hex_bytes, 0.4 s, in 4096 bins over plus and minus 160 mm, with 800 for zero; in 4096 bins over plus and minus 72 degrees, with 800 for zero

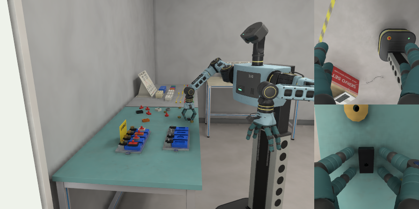R 241 606 1880, 0 100 0, -100 0 -4, 36, tips 19 -26 131, 19 26 131, -19 26 131, -19 -26 130. L 434 422 956, 0 100 0, -37 0 93, 112, tips 19 66 131, 19 -66 131, -19 -66 131, -19 66 131. Base. Camera 621, -1 25 97, 100 3 0

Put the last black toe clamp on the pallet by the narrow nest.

800800800800800800D4180087D7F78007687F080075D7E38008927F0800800800800800800000800800800800800800800800800800800800800800800
